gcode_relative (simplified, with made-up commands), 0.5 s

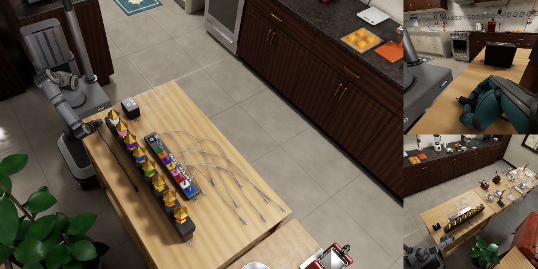R 333 20 -2, -68 -6 -73, 0 100 -8, 3, tips 15 25 90, 16 45 91, 6 37 58. Base. Camera 1577 -199 1444, -46 38 -80, 58 81 5

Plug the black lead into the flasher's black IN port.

G91 G1 X0.0 Y0.0 Z0.0 A0.0 B0.0 C0.0 S0.0
M100 (middle) 0.1 1.2 -4.7
